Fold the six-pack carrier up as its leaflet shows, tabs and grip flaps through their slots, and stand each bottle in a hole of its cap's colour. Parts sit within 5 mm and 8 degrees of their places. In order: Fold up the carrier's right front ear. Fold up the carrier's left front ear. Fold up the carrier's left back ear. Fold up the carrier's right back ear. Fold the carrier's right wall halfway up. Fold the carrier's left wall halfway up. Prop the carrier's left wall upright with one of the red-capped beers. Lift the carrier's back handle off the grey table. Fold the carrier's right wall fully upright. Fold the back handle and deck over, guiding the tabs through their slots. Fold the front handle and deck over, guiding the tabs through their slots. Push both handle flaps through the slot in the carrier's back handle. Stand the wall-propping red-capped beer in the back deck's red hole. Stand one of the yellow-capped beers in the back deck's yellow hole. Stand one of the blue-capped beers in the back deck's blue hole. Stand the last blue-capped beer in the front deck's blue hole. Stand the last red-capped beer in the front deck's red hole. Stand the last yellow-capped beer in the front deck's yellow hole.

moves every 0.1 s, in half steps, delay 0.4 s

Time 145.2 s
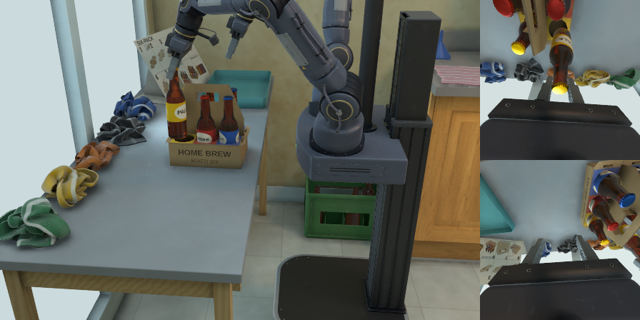C525 R489605684463593505486500401065e582528705 L447606625463593505487500401029e519540563

hold
hold
L503502499
L503510499
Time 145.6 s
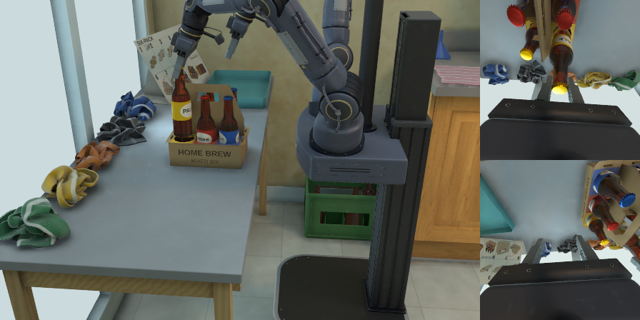C525 R489605684463593505486500401065e582528705 L450606628463593505487500401029e520539564

L503520499
L503530499e488510496
L503550499
L500570500
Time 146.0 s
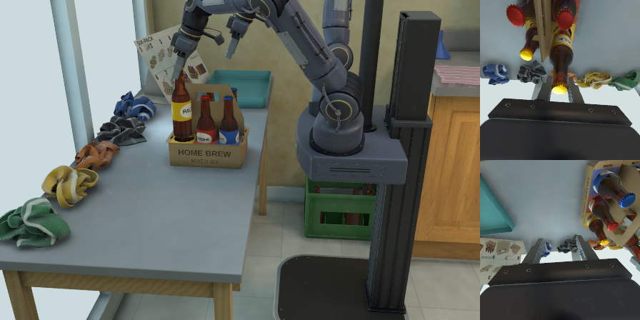C525 R489605684463593505486500401065e582528705 L450607628463593505487500401029e519539564

L503568499
L503556499
L503538499
L503528499502500501513
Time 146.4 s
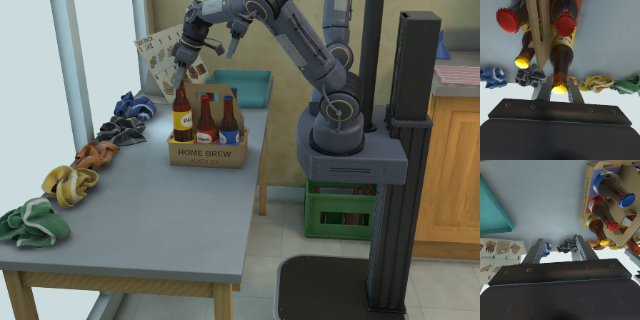C525 R489605684463593505486500401065e582528705 L450617628463593505487500401029e517541564

L503512499
hold
hold
hold
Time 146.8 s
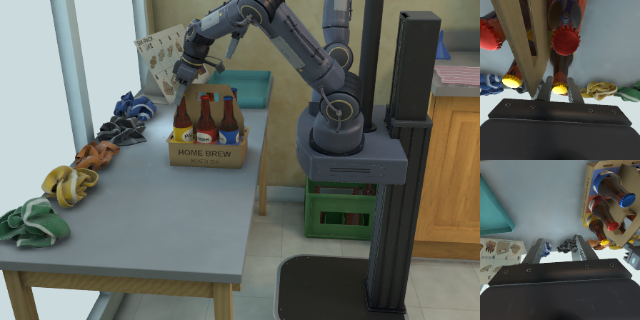C525 R489605684463593505486500401065e582528705 L450629628463593505487500401029e513544566

hold
L503494499
L501468498
L502440497
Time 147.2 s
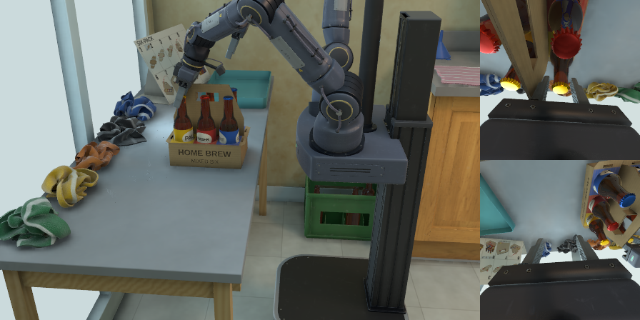C525 R489605684463593505486500401065e582528705 L450629628463593505487500401042e513544566

L509418487
L518414474500500500506e537478472
L533430450
L543456428498500499512
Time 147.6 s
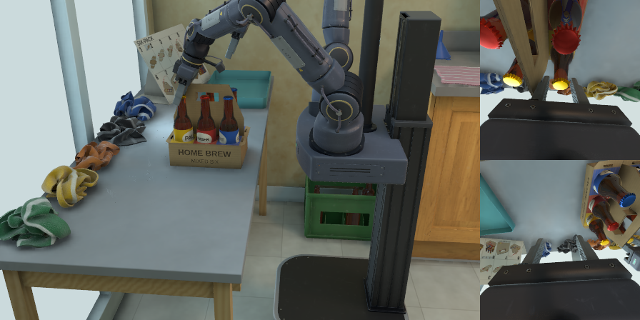C525 R489605684463593505486500401065e582528705 L450625628463593505487500401042e514543565

L552474414
L554484411500500500517
L554488411
L554488411500500500504
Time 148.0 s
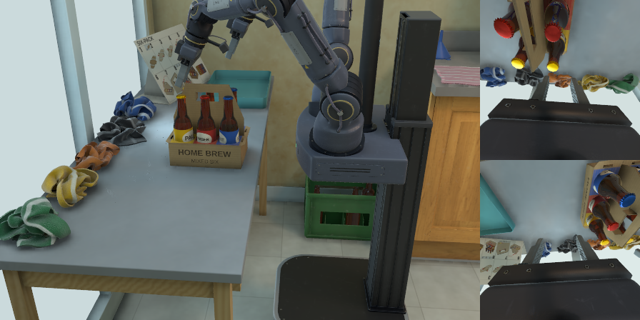C525 R489605684463593505486500401065e582528705 L454610620462593505486500401042e522538559

L553488417
L548490424
L539492437
L530494453
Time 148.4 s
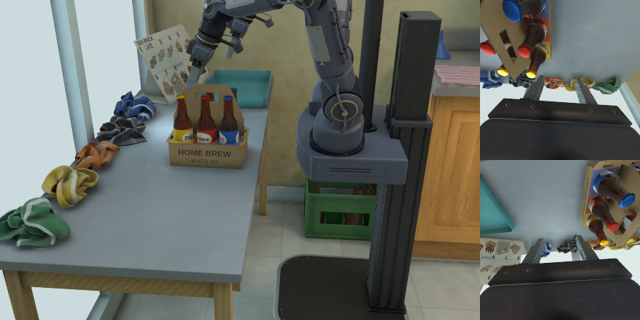C525 R489605684463593505486500401065e582528705 L465607602462592505486500401065e541532549

L518496474
hold
hold
hold
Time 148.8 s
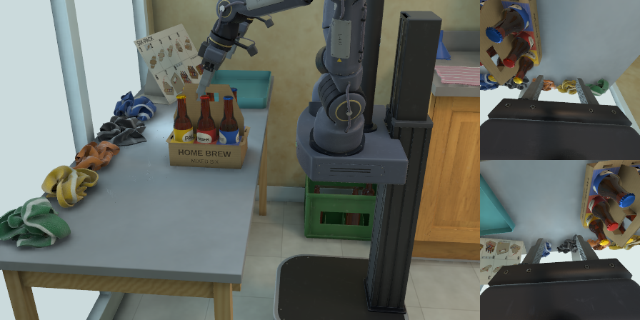C525 R489605684463593505486500401065e582528705 L474605587462592506486500401065e560528547

hold
hold
hold
hold
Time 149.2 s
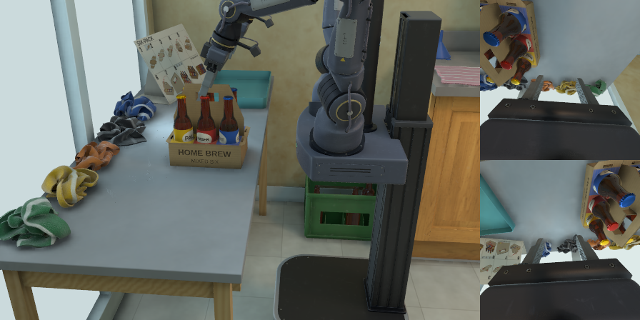C525 R489605684463593505486500401065e582528705 L475605585463593505486500401065e564528547

hold
hold
hold
hold
